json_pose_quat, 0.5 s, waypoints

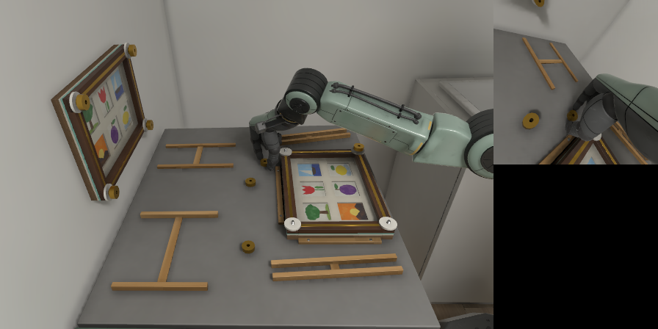R 719 261 800, 2 0 -100, 97 -23 2, 18, tips 19 30 148, 20 82 150, 8 53 89, -13 48 80. Base. Camera 186 765 1306, 63 -52 -58, -66 -75 -4
{"arm": {"position": [0.719, 0.261, 0.800], "rotation": [0.008, 0.785, 0.620, 0.008], "gripper": 0.018, "thumb": [0.019, 0.030, 0.148], "index": [0.020, 0.082, 0.150], "middle": [0.008, 0.053, 0.089], "ring": [-0.013, 0.048, 0.080]}, "base": [0.000, 0.000, 0.000]}

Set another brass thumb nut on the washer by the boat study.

{"arm": {"position": [0.719, 0.262, 0.799], "rotation": [0.008, 0.785, 0.620, 0.009], "gripper": 0.011, "thumb": [0.019, 0.034, 0.148], "index": [0.020, 0.077, 0.150], "middle": [0.008, 0.053, 0.088]}}
